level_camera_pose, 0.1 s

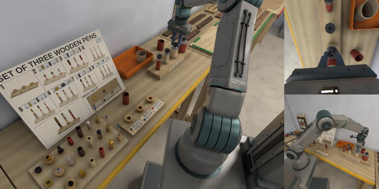R 211 515 871, 0 100 0, -80 0 60, 25. Base. Camera 1495, 4 73 68, 100 -5 0
R553629468500600500420500560025 B500500500

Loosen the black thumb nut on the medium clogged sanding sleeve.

R553629467500600501400500510000
